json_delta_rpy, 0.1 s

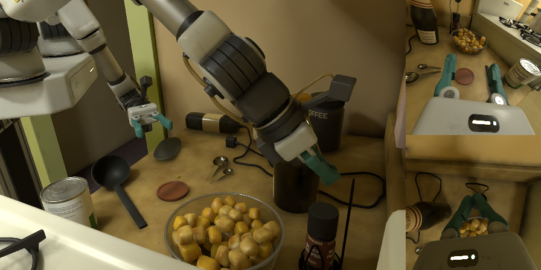R 578 -547 182, 62 -16 -77, -26 -97 0, 0. L 335 -197 141, 34 -93 -14, -94 -34 0, 59. Camera 372 -884 407, 10 91 -40, 99 -14 -7

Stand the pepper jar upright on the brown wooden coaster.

{"right": {"position": {"x": 0.0, "y": 0.1, "z": -1.0}, "grip": 0.56}}
